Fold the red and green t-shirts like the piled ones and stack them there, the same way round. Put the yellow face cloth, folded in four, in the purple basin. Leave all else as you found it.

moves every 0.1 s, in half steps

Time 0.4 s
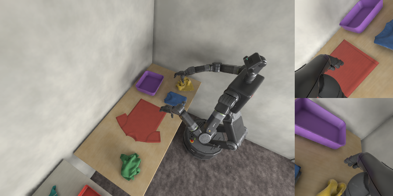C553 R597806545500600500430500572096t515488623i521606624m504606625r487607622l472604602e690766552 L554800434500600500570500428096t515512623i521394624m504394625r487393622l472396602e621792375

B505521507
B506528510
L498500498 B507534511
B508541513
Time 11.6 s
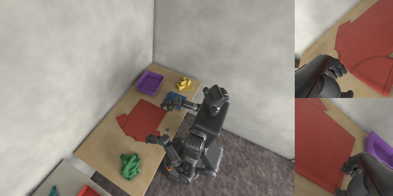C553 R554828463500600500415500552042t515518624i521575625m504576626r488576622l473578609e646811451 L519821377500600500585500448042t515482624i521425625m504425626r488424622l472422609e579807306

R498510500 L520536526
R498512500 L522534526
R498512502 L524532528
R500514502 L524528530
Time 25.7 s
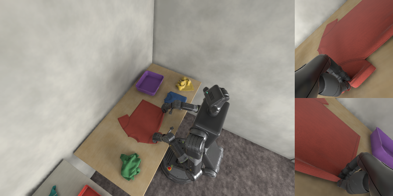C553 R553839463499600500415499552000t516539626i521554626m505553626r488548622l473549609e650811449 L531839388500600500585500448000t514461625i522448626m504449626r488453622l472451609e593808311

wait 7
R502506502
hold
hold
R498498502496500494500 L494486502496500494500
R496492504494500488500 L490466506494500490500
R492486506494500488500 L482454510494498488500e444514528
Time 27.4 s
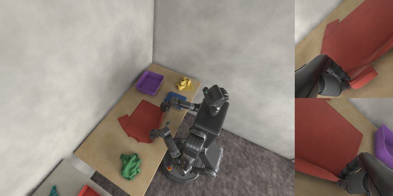C553 R552835464511599494415513551000t516539626i521554626m505553626r488547622l473549609e641811453 L525827391511599493585487449000t514460625i522448626m504449626r488453622l472451609e575812321

R486486508494500490500 L466468520494500490500e430498544
R486490508494500490500 L462474522494500490500e422492534
R484490508494500492500 L460476522494500490500e430488536
R484490508496500492500e470492518 L458478524496500492500e442488542
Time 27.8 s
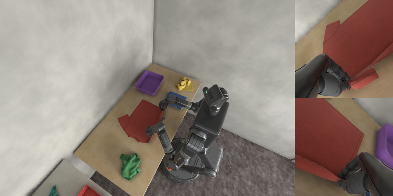C553 R549833465518598489416521550000t516539626i521554626m505553626r488547622l473549609e633810455 L518821395518598489584479450000t514460625i522448626m504449626r488453622l472451609e560811330

R484490510496500492500e470490526 L458482526496500492500e442484536
R486492510494500492500e472488526 L460486524496500492500e436480526
R486494510494500492500e472488524 L458486524496500492500e442478526
R486496510496500492500e472490518 L458492524496500492500
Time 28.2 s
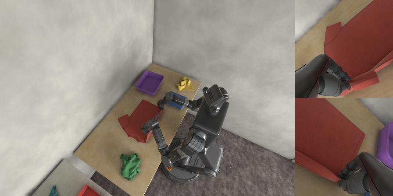C553 R546831467524596485418528549000t516539626i521554626m505553626r488547622l473549609e627808460 L510818401524596486582472451000t514460625i522448626m504449626r488453622l472451609e548807337

R484496510496500492500e472490512 L456496526496500492500
R486498508496500492500 L458500526496500492500e458476526
R486498508496500492500 L458502524496500492500e452472516
R486500508494500492500 L458506522496500492500e458474520
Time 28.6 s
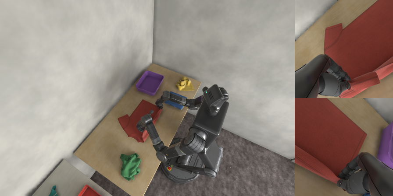C553 R543831469530594482420535548000t516539626i521554626m505553626r488547622l473549609e621806462 L500818406530594482580465452000t514460625i522448626m504449626r488453622l472451609e539802343

R484500508494500492500e474486518 L458508524496500494500e466476526
R486500508496500492500e476482524 L460510526494500492500e464472524
R486500510496500492500e476482522 L460512524494500492500e460468518
R488504508494500492500e476486514 L462516520496500492500e468472520
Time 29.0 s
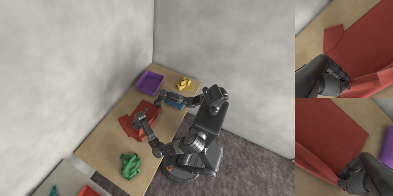C553 R540831471536591479422542547000t516539626i521554626m505553626r488547622l473549609e616803466 L492820412536591478578458453000t514460625i522448626m504449626r488453622l472451609e530795349

R488506506494500490500 L464522520496500492500e476476524
R490508504494500490500 L470528520496500492500e476474522
R490508506494500490500e478484512 L472532516496500492500e474470518
R492512506494500490500e480482518 L476538514494500490500e474470516
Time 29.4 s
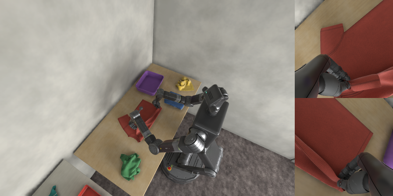C553 R538833472543587474426550545000t516539626i521554626m505553626r488547622l473549609e610800468 L485826416542587474574450455000t514460625i522448626m504449626r488453622l472451609e525789354

R494512506494500490500e482484516 L480542512494500490500e476470520
R496514502494500490500e482486512 L484544508494500490500
R498512502496500492500e486486512 L490540506496498492500
R500508500498500494500 L496526502498498496500
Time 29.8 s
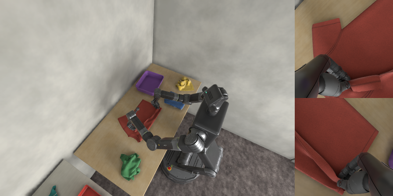C553 R536836473549582471430557542000t516539626i521554626m505553626r488547622l473549609e607797471 L481836418549582470570442458000t514460625i522448626m504449626r488453622l472451609e522784359

hold
hold
hold
hold
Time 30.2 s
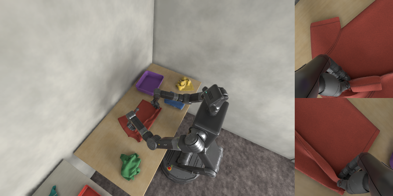C553 R536837473550582471430558542000t516539626i521554626m505553626r488547622l473549609e607796471 L481837418550582470570442458000t514460625i522448626m504449626r488453622l472451609e522784360

hold
L502498498
L504498498
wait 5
R502496500500500502500t503533484i499483492m500493496r500501500l499502500 L502496500t504469485i497517492m501507496r500498500l500498500
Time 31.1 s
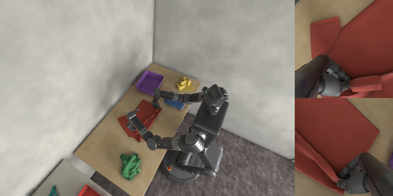C553 R536837473550582471430558542000t516539626i521554626m505553626r488547622l473549609e607796471 L481837418550582470570442458000t514460625i522448626m504449626r488453622l472451609e522784359

R502496500500500504500t501515493i500498498m499502498r499510501l497510501 L502494500502502502500t502487493i499502498m500497498r499490501l498491501
R502496500502500504500t500493498i500511500m499513500r500515500l498518501 L500494500502502504500t501508499i499488500m500487500r499481500l498483501
R502496500t499484499i500514499m500512499r500517500l500516500 L500494500502500504500t500517500i499484500m500483500r500484500l500483500
R500494500502502504500t499481500i500515499m500514500r501510499l501511499 L500494500502500504500t501520501i498483499m500485500r501491499
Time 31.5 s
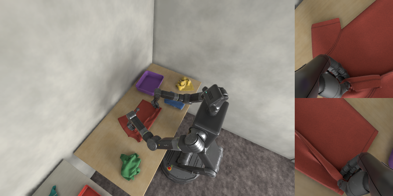C553 R536836473548583471429556543012t516535624i521562626m504563625r487561622l471564610e608797472 L481836418548583471571444457011t515464624i522440626m504438625r487437622l471437610e522785358

Rt499487500i500508499m500508500r500508499l501507499 L502494500502500504500t500513501i499490499m500492500r501493500l501494499
R500496500502500504500t500496500m500504501r500505500l501505500 L502494500502500504500t500504500i499496500r500495500l501495499
R502496500t500501500i500499500r500504500 L502496500
R502496500m500499500 Lt500499500i500501500
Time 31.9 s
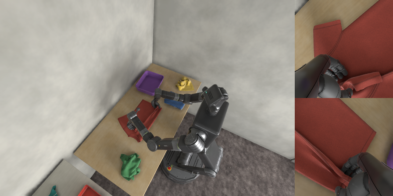C553 R536836473546584472428554544032t515523624i521570625m504570625r487569622l472571610e609797472 L481836418546585472572447456032t515477624i521430626m504430625r487431622l472429609e522785357

R502498500500500502500 Lt500499500i500501500l500499500
hold
hold
R500496498
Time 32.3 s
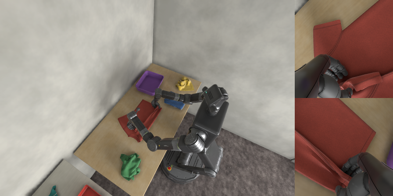C553 R536836474545585472427553544030t515524624i521569625m504569625r488570622l472572610e609797472 L481836418546584472572446456030t515476624i521431626m504430625r487430622l472428609e522785357

hold
hold
R502496498
hold
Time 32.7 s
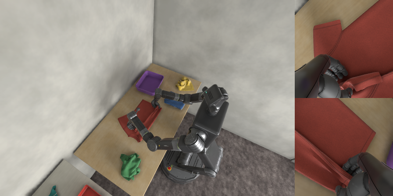C553 R536835473545585472427553544030t515524624i521569625m504569625r488570622l472572610e609797472 L481836418546584472572446456030t515476624i521431626m504430625r487430622l472428609e522785357

hold
hold
R492498504508500510500 L492496504508500512500
R484498508514500522500 L484496510514500524500
R482498512516500528500 L480496510516500528500
